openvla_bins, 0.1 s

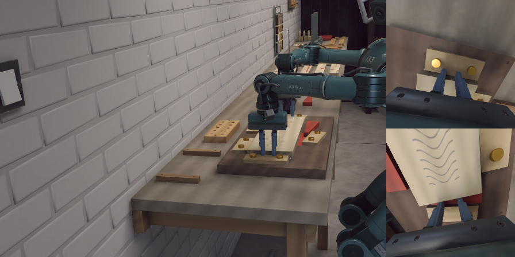R 363 -52 1854, 8 95 30, -95 -2 32, 32. L 229 70 1454, 6 97 24, -95 -2 31, 22. Base. Camera 523, -6 -96 -27

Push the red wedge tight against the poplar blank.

127 128 129 128 128 128 74 127 129 127 128 128 128 51 128 128 128
